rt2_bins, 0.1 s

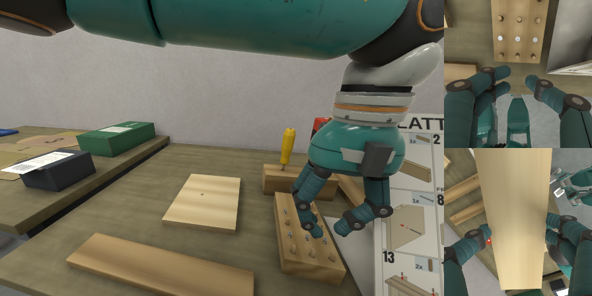R 382 -336 1237, -1 0 -100, -81 59 0, 63, tips 0 -41 145, 12 39 146, -12 39 146. L 368 -151 884, -1 0 -100, -22 -98 0, 18, tips 0 18 145, 12 -17 147, -12 -17 147. Base. Head 0 22. Camera 201 0 1067, 93 0 -38, 0 -100 0

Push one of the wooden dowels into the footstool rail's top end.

0 128 128 128 128 128 128 158 128 128 128 128 128 128 128 128 128 128 128 120 128 128 128 218 128 128 128 128 128 128 128 128 128 128 128 128 128 128
